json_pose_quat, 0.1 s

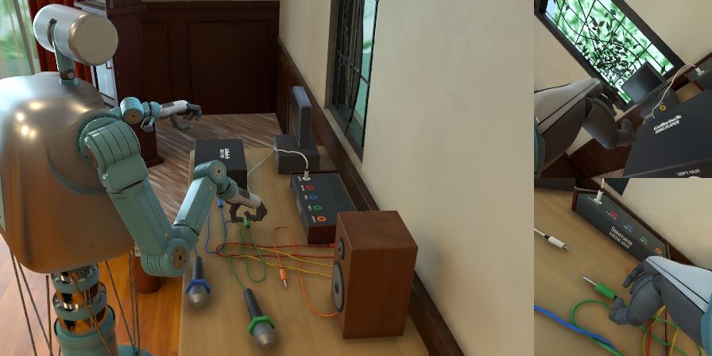R 471 -176 24, 8 12 -99, 85 -53 0, 15, tips 17 26 106, 17 68 107, 6 43 74. L 545 232 193, 64 -17 -75, -72 19 -67, 14, tips 17 -27 106, 17 -67 108, 6 -43 74. Base. Camera -312 -1253 862, 55 70 -46, 79 -62 1
{"right": {"position": [0.471, -0.176, 0.024], "rotation": [0.032, -0.874, -0.482, -0.062], "gripper": 0.015, "thumb": [0.017, 0.026, 0.106], "index": [0.017, 0.068, 0.107], "middle": [0.006, 0.043, 0.074]}, "left": {"position": [0.545, 0.232, 0.193], "rotation": [0.219, -0.569, 0.741, -0.281], "gripper": 0.014, "thumb": [0.017, -0.027, 0.106], "index": [0.017, -0.067, 0.108], "middle": [0.006, -0.043, 0.074]}, "base": [0.000, 0.000, 0.000]}

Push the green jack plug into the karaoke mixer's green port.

{"right": {"position": [0.473, -0.172, 0.022], "rotation": [0.032, -0.871, -0.486, -0.061], "thumb": [0.018, 0.027, 0.106]}, "left": {"gripper": 0.013, "index": [0.018, -0.067, 0.108]}}
